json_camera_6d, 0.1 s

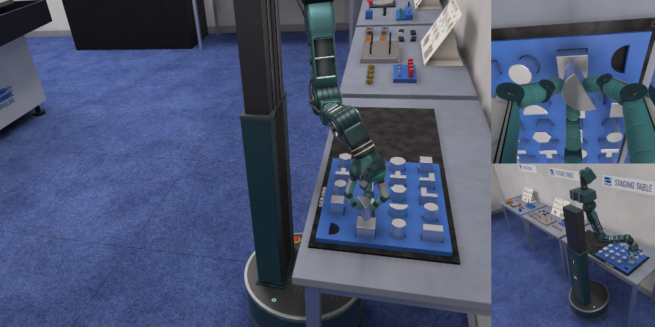R 334 109 1241, 11 85 52, -65 -33 68, 26, tips 0 -21 151, 19 11 151, -18 10 151. Base. Camera 1708, -10 -85 -51
{"arm": {"position": [0.334, 0.109, 1.241], "rotation": [-0.752, 0.412, -0.515, -0.650, -0.331, 0.684], "gripper": 0.026, "thumb": [0.000, -0.021, 0.151], "index": [0.019, 0.011, 0.151], "middle": [-0.018, 0.010, 0.151]}, "base": [0.000, 0.000, 0.000]}

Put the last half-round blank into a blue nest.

{"arm": {"position": [0.278, 0.110, 1.255], "rotation": [-0.915, 0.278, -0.291, -0.391, -0.443, 0.807], "gripper": 0.011, "thumb": [0.000, -0.010, 0.146], "index": [0.002, 0.000, 0.141], "middle": [-0.002, 0.003, 0.143]}, "base": [0.000, 0.000, 0.000]}
